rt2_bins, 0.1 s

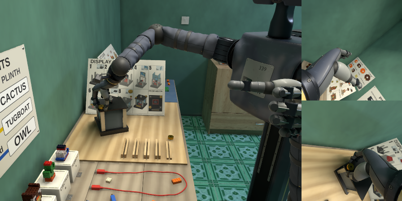R 592 -361 151, 0 0 -100, 51 -86 0, 29, tips 16 24 125, 23 68 125, 6 68 125, -10 43 56, -22 42 51. L 516 364 481, 95 -28 14, -25 -95 -21, 96, tips 15 12 123, 21 -106 124, 4 -106 125, -13 -107 122, -28 -104 102. Base. Camera 792 611 608, -37 -84 -40, -92 40 3

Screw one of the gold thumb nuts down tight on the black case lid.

0 128 128 128 130 128 168 177 128 128 128 128 128 128 128 128 128 128 128 129 128 128 128 128 128 128 128 128 128 0 128 128 128 128 128 128 128 128 128 128 128 128 128 128 128 128 128 128
